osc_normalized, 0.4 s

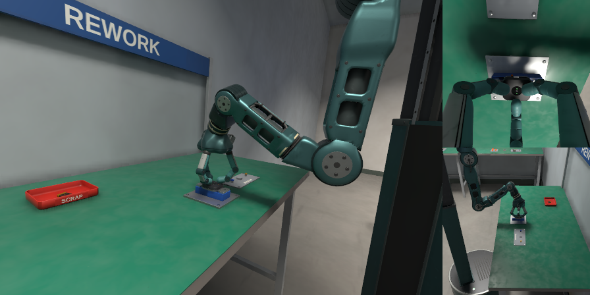R 371 -110 842, 0 0 -100, -60 80 0, 23, tips 0 -21 136, 17 10 136, -17 10 136. Base. Camera 270 466 1036, 14 -98 -15, -99 -15 7

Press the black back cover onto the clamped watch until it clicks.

[0.002, -0.001, -0.031, -0.014, 0.000, 0.014, 0.67, 0.000, 0.000, 0.013, 0.020, 0.016, 0.011, -0.027, 0.010, 0.011, 0.000, 0.000, 0.000]
